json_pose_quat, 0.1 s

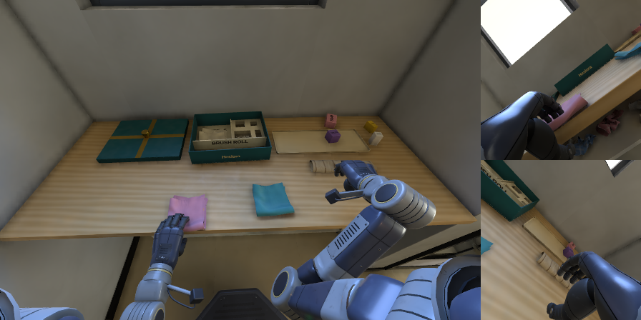R 417 -337 948, 24 -19 -95, 96 -7 26, 50, tips 15 14 125, 21 79 125, 4 80 125, -13 79 122, -27 82 109. L 341 162 835, 64 -5 -76, -76 6 -65, 51, tips 15 -13 125, 21 -79 125, 4 -79 126, -12 -79 122, -28 -80 109. Base. Camera 110 -4 1415, 67 -4 -74, -5 -100 0
{"right": {"position": [0.417, -0.337, 0.948], "rotation": [0.156, 0.730, 0.665, 0.026], "gripper": 0.050, "thumb": [0.015, 0.014, 0.125], "index": [0.021, 0.079, 0.125], "middle": [0.004, 0.080, 0.125], "ring": [-0.013, 0.079, 0.122], "little": [-0.027, 0.082, 0.109]}, "left": {"position": [0.341, 0.162, 0.835], "rotation": [0.234, -0.636, 0.690, -0.252], "gripper": 0.051, "thumb": [0.015, -0.013, 0.125], "index": [0.021, -0.079, 0.125], "middle": [0.004, -0.079, 0.126], "ring": [-0.012, -0.079, 0.122], "little": [-0.028, -0.080, 0.109]}, "base": [0.000, 0.000, 0.000]}

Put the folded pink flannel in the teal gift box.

{"right": {"position": [0.418, -0.337, 0.948], "little": [-0.027, 0.081, 0.109]}, "left": {"position": [0.340, 0.163, 0.835], "gripper": 0.044, "thumb": [0.015, -0.017, 0.125], "index": [0.021, -0.074, 0.125], "middle": [0.004, -0.074, 0.125], "ring": [-0.012, -0.075, 0.122], "little": [-0.028, -0.077, 0.109]}}
